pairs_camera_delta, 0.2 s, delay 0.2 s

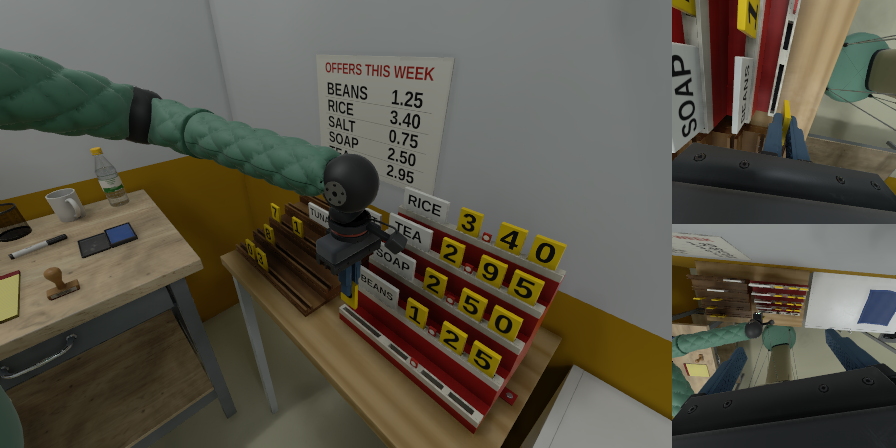R 206 -390 232, 3 85 53, 86 25 -45, 110. L 25 116 560, 2 85 53, -75 36 -56, 7. Camera 474, -3 -85 -53

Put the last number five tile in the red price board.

R: position x=+0 y=+0 z=+0 | L: position x=+74 y=+43 z=-55 rotation rx=+0.0 ry=+0.2 rz=-0.2 grip=-7
